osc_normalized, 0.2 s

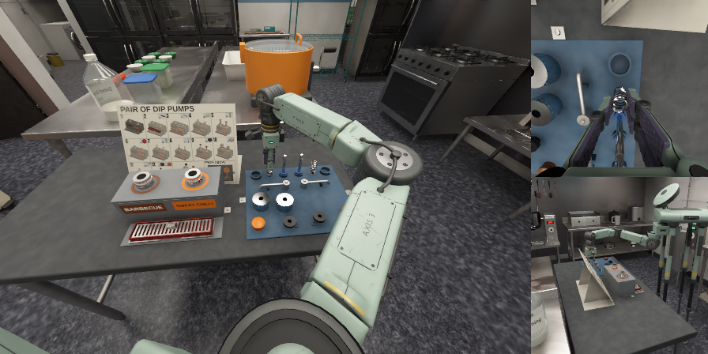R 773 179 878, 0 0 -100, 92 39 0, 22. Base. Camera 235 25 1335, 69 22 -69, 30 -95 0

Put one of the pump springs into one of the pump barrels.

[-0.059, 0.070, 0.212, 0.000, 0.000, 0.000, 0.75, 0.000, 0.000, 0.000]
